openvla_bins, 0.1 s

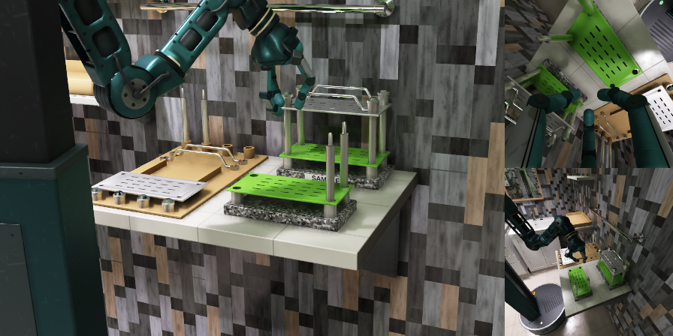R 65 -127 1349, 17 87 47, -98 9 19, 32, tips 0 -25 153, 21 12 152, -21 12 152. Base. Camera 525, -3 -95 -32

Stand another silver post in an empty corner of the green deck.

118 123 143 129 126 127 56 128 128 128 128 128 128 128 128 128 128 128 128
